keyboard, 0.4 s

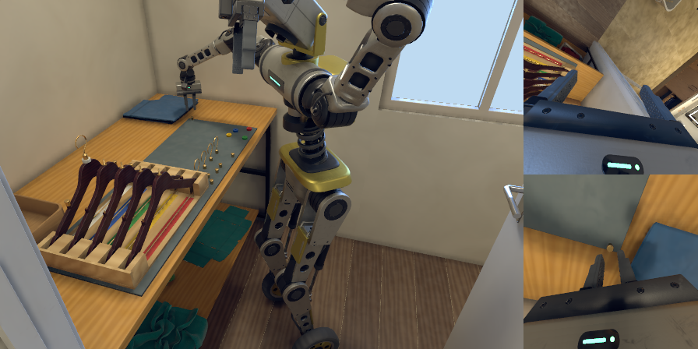R -333 713 1629, 0 100 -1, -97 0 -23, 24. L -34 208 663, -6 92 -39, 20 -37 -91, 110. Base. Camera 1166, 0 56 83, 100 0 0

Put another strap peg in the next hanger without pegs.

R> f7 w1
